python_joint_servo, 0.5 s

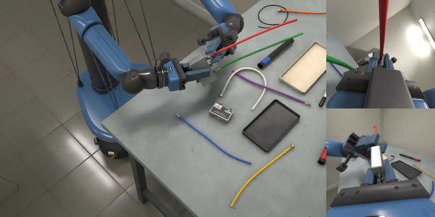R joints 14 2 78 90 -67 74, 563 -128 173, 60 80 -7, 80 -59 12, 24. L joints -14 23 45 114 -72 -70, 575 -106 225, 22 -94 25, -68 4 73, 21. Torso joints 775. Base. Camera 876 -720 932, -35 44 -83, 79 61 -1
right.servo_j([0.252, 0.043, 1.361, 1.567, -1.173, 1.296])
right.gripper.move(0.024)
left.servo_j([-0.243, 0.406, 0.794, 1.996, -1.249, -1.222])
left.gripper.move(0.021)
torso.move(0.775)
base.move(0.000, 0.000, 0.000)

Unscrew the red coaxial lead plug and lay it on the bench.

right.servo_j([0.253, 0.044, 1.358, 1.570, -1.174, 1.294])
right.gripper.move(0.001)
left.servo_j([-0.242, 0.422, 0.758, 2.006, -1.271, -1.253])
left.gripper.move(0.000)
